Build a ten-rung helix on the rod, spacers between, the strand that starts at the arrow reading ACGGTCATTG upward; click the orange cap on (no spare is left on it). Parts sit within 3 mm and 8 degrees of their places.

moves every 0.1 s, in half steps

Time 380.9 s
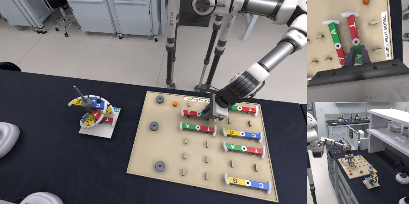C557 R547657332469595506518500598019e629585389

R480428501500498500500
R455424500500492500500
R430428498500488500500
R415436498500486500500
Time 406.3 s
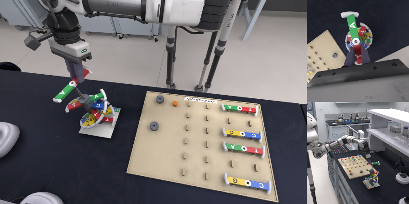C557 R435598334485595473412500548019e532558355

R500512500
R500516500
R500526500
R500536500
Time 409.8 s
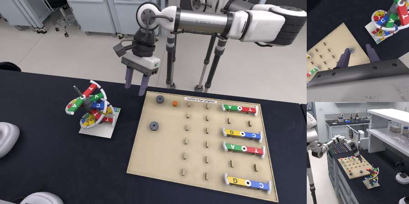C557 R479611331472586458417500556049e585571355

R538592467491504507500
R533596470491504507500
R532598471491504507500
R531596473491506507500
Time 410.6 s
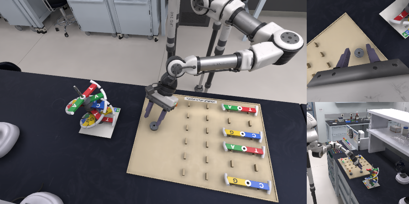C557 R492648321461577450421500561049e604597363

R508520495497502501500
R506510496
R503504499
hold
hold
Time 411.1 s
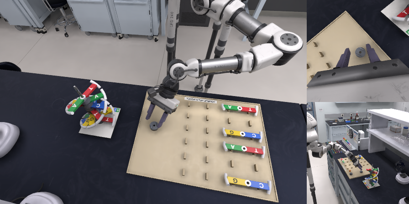C557 R493651320460577449421500562049e605599364

hold
R498516499
R498532499
R498544499
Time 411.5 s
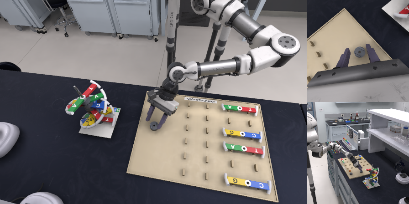C557 R493655320460577449422500562049e605601364

R500546500
R499536502
R500522500
R500510500
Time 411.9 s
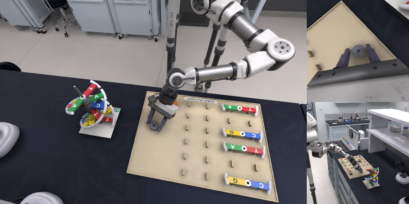C557 R493662320460577449421500562049e604607365

hold
hold
R500500500500500500481
hold
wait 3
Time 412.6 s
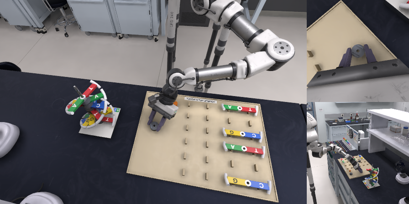C557 R493662320460577449421500562037e604607365

hold
hold
hold
R500486500500500500490e499488497
R498468499e500472494
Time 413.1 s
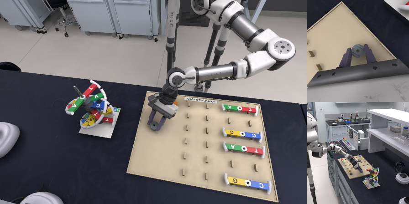C557 R493660320460577449421500562037e604606365

R490442503
R478420507
R460408511500502500500
R446406514500504500500
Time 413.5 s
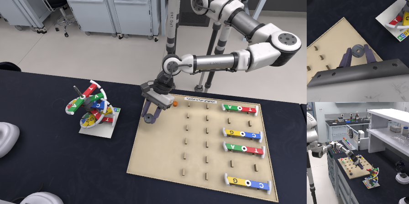C557 R487643321460577450422500563037e601597361

R441408516500504500500e448444468
R439408516500504500500
R436408517500504500500
R436410517500504500500
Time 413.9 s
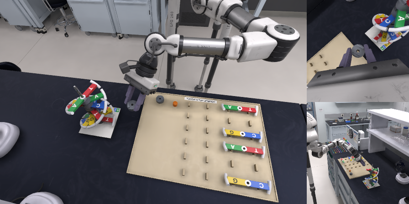C557 R475625324459577451424500565037e589585354

R436410517500504500500
R434410516499504502500
R429414518499504502500
R427422520500504500500
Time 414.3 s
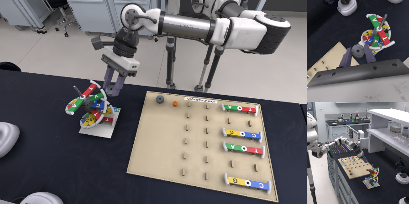C557 R458604328457577452426500567037e574574351

R420436519500504500500
R420450521500504500500
R432472517499504502500
R448490513
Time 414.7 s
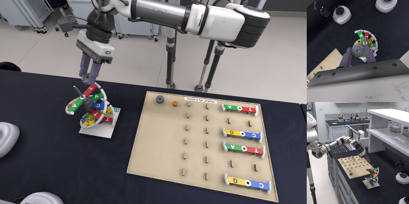C557 R444595332456577454427500569037e558567350

R467500507500502500500
R479502505
R489502502
R495500502
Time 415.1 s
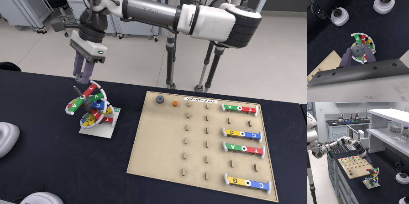C557 R439595333456577454428500569037e552567350

R497500501
hold
hold
hold
R493500495
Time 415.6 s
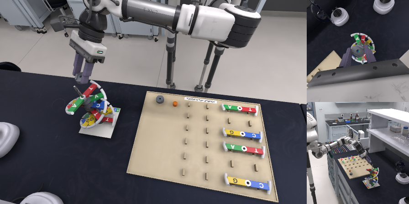C557 R438595333456577454428500569037e552567350

R485500490
R476502485
R470504482
R473504486
